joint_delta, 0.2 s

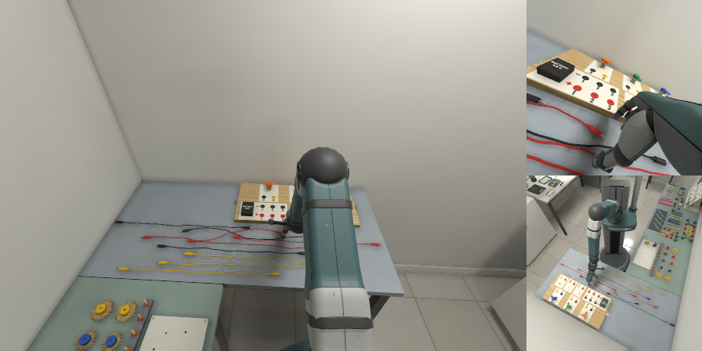R joints 22 52 110 -21 22, 591 -183 46, 14 18 -97, 78 -63 0, 48, tips 15 3 124, 15 90 125, 6 43 74. Torso joints 710. Base. Camera 20 141 873, 72 -29 -63, -37 -93 0

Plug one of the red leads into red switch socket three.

R499500500500500495t501504496i500493489m500500501 B500500500
